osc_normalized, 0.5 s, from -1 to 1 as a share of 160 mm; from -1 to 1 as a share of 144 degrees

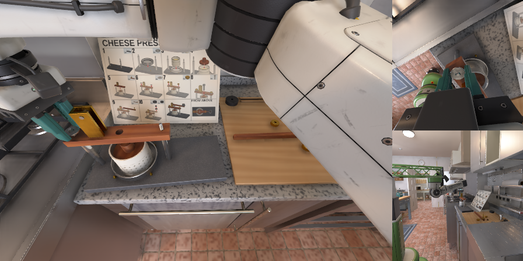R 795 397 179, 1 1 -100, 86 -51 0, 29. Base. Head -14 48. Camera 519 176 410, 65 -16 -74, -24 -97 0

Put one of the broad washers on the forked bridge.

[0.000, -0.003, -0.035, 0.000, 0.000, 0.000, 0.07, 0.000, 0.000, 0.000, 0.000, 0.000]
